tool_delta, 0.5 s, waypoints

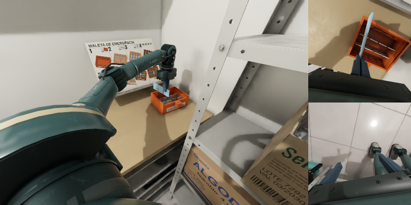R 114 837 -396, 0 100 -1, -89 0 46, 110. L 69 324 590, 0 100 -1, 76 1 64, 2. Base. Head 46 35. Camera 1315, 0 58 81, 100 0 0

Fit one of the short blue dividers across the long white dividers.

R500500500 L483560522499501523498 B500500500 E499500
